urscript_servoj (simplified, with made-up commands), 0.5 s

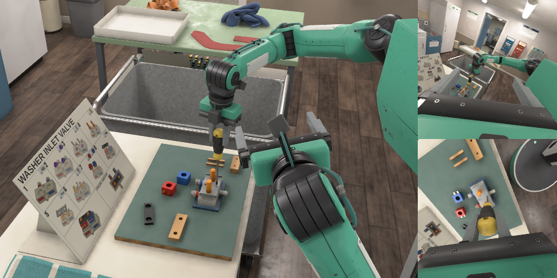R joints 39 64 -47 117 70 -95 -4, 482 -357 238, 0 1 -100, -75 66 1, 31. L joints 44 22 -6 109 -66 86 -19, 518 123 595, -14 -99 -7, -97 12 21, 110. Torso joints 860. Base. Camera 786 742 1028, -20 -80 -57, -98 22 4
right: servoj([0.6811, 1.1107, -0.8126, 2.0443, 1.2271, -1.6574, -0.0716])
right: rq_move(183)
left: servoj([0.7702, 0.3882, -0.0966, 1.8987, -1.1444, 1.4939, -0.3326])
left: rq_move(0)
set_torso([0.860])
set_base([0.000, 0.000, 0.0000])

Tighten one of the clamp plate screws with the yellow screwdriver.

right: servoj([0.7508, 1.1329, -0.8987, 2.0410, 1.2513, -1.6247, -1.2073])
right: rq_move(205)
